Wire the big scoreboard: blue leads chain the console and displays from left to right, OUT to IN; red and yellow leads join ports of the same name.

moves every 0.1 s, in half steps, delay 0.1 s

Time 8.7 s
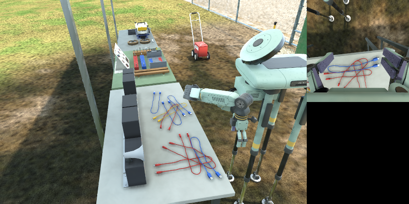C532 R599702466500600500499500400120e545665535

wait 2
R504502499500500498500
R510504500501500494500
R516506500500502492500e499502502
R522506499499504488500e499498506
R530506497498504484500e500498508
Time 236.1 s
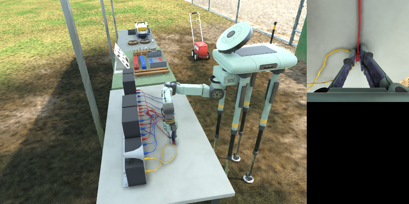C532 R511740509508599487588500548011e515693606

R500446500
R500452500e504468493
R500468500e503476497
Re501490498
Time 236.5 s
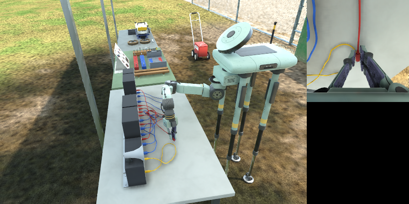C532 R511730509507599487588500548011e516688605

R500500500
hold
R500498500
R500484510500508500500
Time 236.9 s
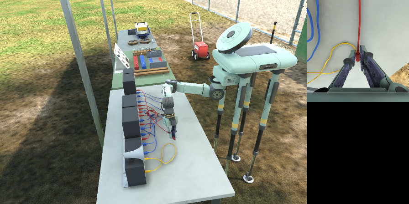C532 R511729509507599487588500548011e516687605

R501468520500520500500
R501456537500534500500
R502450549500546500500
R502454559500556500500e517464562
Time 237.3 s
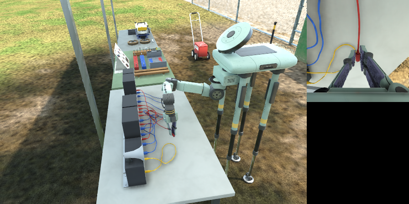C532 R511724512506599486592500540011e517684609

R503462563500560500500e520466565
R502468567500560498500e525468570
R499472574500562498500e530470573
R495476588500562500500e537474584
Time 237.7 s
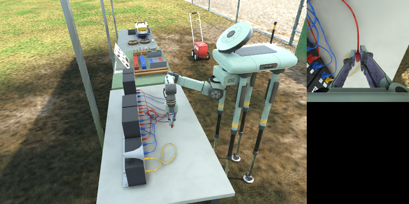C532 R512714526499599484600500494011e521677623

R492478601500562500500e544476590
R486482612500560498500e554482596
R481484624500560498500e563488600
R478488629500556500500e567498597
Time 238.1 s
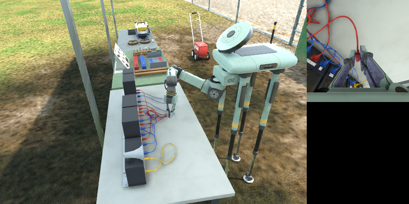C532 R510710547492599485587500451011e531672642

R477492627502550500500e568500586
R470496631502548500500e571504582
R465500628502542500500e568508570
R460504625500538500500e564514561
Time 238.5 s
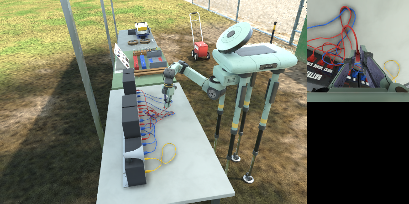C532 R506708571487598488565500424011e546672662

R455506620500534500500e555516548
R447510622502530501500e549518542
R443514615502524501500e539518532
R437516614502522501500e528520524
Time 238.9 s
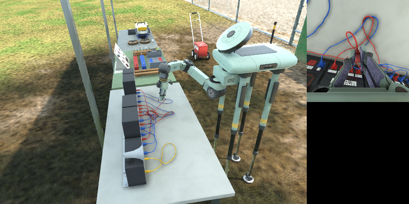C532 R495709601484598492540499408011e558676673

R432518611500522502500e518516516
R426520604500520502500
R417522600502518501500
R412526585502514501500
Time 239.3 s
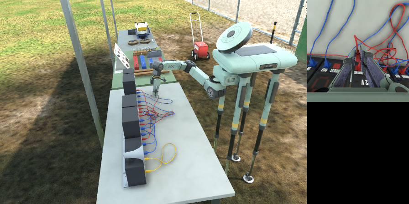C532 R481713625483598495524499403011e562680677

R408532572502510501500e464510480
R425544547502508501500
R445554526500506502500
R466554506
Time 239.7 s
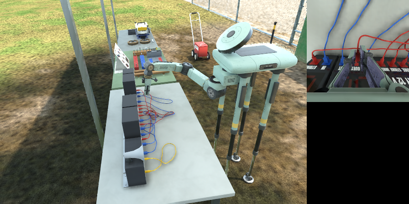C532 R464720641483599497516499401011e555683674

R480546501500502502500
R491526496
R497508497
hold
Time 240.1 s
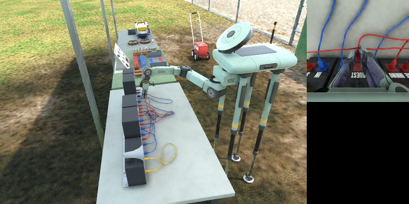C532 R459729642482598497514500401011e553689673

hold
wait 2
R500500498
hold
hold
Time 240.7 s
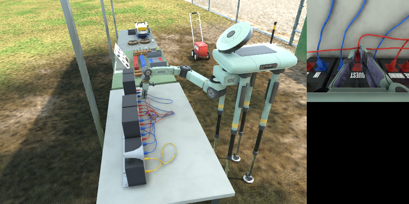C532 R459729641482598497514500401011e552689673

hold
R491500498
R483500498
R479502497
R479502497
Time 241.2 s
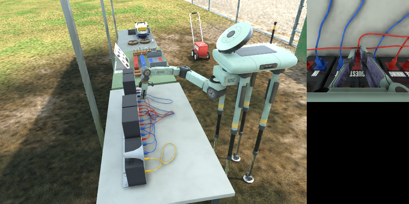C532 R456729641483598497514499401011e551689672

R481500496
R483500498500500502500e492492492
R487500499501500504500
R487498499499500506500
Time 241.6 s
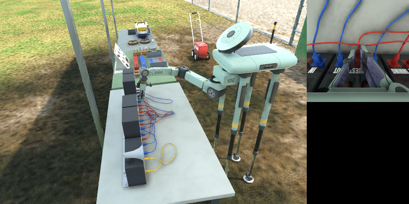C532 R453729640482598497514500401012e548688669

R483498498500500508500
R481498498500500508500
R479498497500500508500
R474498496498500509500
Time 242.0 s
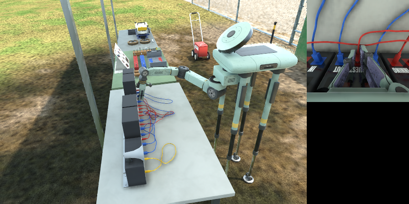C532 R452729640480598497514500401012e547688669

hold
hold
R483500498500500508500
hold
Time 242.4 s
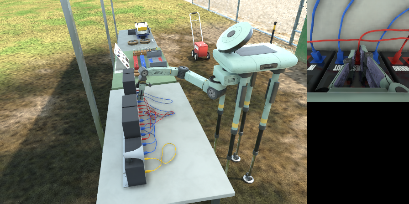C532 R451729640480598497514500401011e547689669

hold
R491500498499500504500
R500500498500500500511
R500500500
hold
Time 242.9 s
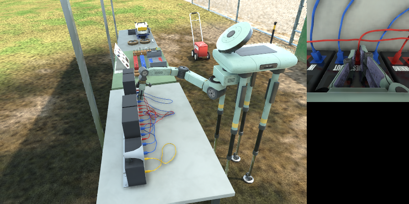C532 R451729640480598497514500401011e547689669

hold
R502496500
R506480501
R512458499500500500504
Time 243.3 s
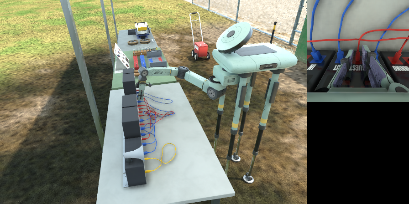C532 R451729640480598497514500401023e547689669

R524430498e515462503
R538410495500500500512e526450506
R557400490500500502500e536448512
R572402483500500502513e543454516
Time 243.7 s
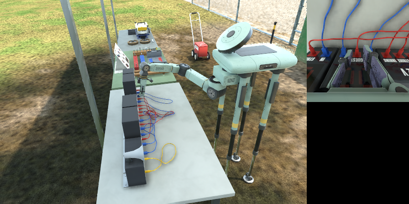C532 R456715640479598497514500401032e550681670

R585410477498502500500e552458520
R592416474498502500519e554460520
R594422473e556462517
R594424473500500500515e552462512
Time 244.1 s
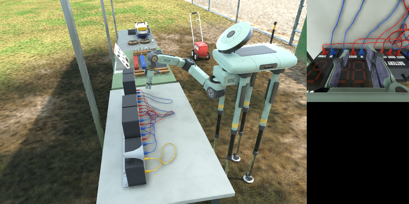C532 R473696635477597497513500401051e561672674

R590428474500502500500e549466509
R583434476498502500510e545470506
R562450483
R541468490
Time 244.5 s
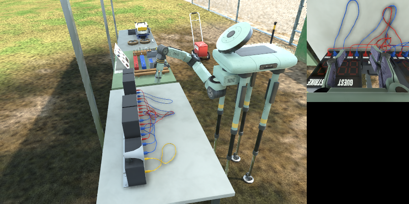C532 R492680630475597498512501401070e572665676

R519484493
hold
hold
hold
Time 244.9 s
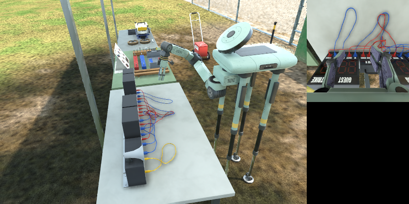C532 R498676628476597497512500401070e575663676

hold
hold
hold
hold
